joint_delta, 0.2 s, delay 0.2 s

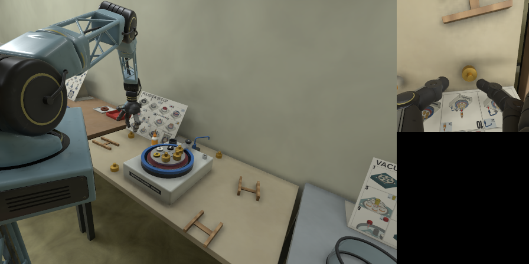R joints -55 67 11 69 -14 44 -37, 452 733 87, 0 1 -100, -29 96 2, 51, tips 0 -38 176, 30 124 158, 0 36 178, -30 125 157. Torso joints 646. Base. Camera 162 -456 630, 52 75 -41, 85 -51 13

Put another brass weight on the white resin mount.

R491519503464497507495501t500500500i500501500m500499500r500500500 B500500500
